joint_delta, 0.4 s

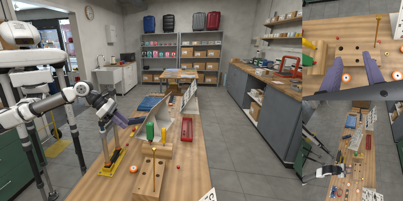R joints 22 93 -71 92 -98 67 16, 814 335 354, 39 57 -72, 83 -56 1, 36. Torso joints 685. Base. Camera 1398 120 685, -80 48 -35, 53 85 -3

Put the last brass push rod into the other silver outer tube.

R376520461277457469494500 B500500500
